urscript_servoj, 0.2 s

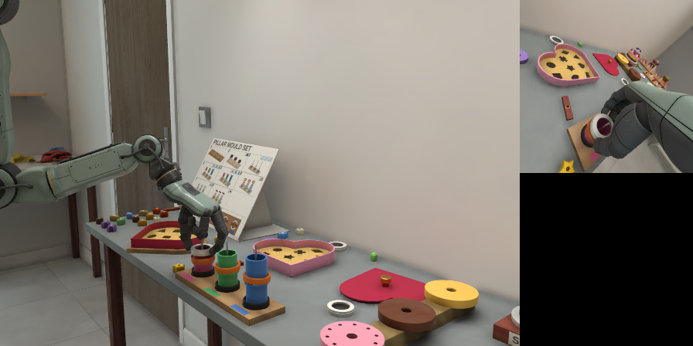R joints 38 -7 115 -20 -76 34, 393 -310 887, 1 0 -100, 30 -95 1, 50, tips 19 22 149, 31 91 150, 8 90 150, -13 51 69. Torso joints 745. Base. Camera -401 -1114 1262, 77 61 -17, 62 -79 -1
servoj([0.6599, -0.1281, 1.9985, -0.3566, -1.3219, 0.5974])
rq_move(145)
set_thumb([0.019, 0.022, 0.149])
set_index([0.031, 0.091, 0.150])
set_middle([0.008, 0.090, 0.150])
set_ring([-0.013, 0.051, 0.069])
set_torso([0.745])
set_base([0.000, 0.000, 0.0000])

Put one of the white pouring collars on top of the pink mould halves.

rq_move(141)
set_thumb([0.019, 0.020, 0.149])
set_index([0.031, 0.092, 0.150])
set_middle([0.008, 0.091, 0.150])
set_ring([-0.013, 0.050, 0.069])
set_base([0.000, 0.000, -0.0001])
